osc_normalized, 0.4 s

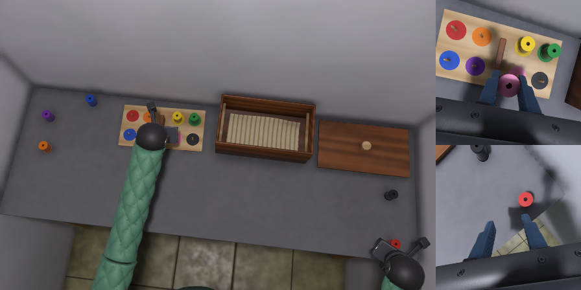R 408 -619 106, 34 -24 -91, -59 -81 -1, 44. L 788 62 101, 42 -3 -91, -8 -100 0, 29. Camera 363 -103 1288, 30 -1 -95, -2 -100 1

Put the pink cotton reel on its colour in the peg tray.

[0.003, -0.252, -0.233, -0.009, 0.001, -0.038, 0.21, 0.061, -0.173, -0.109, 0.001, -0.008, -0.079, 0.54]
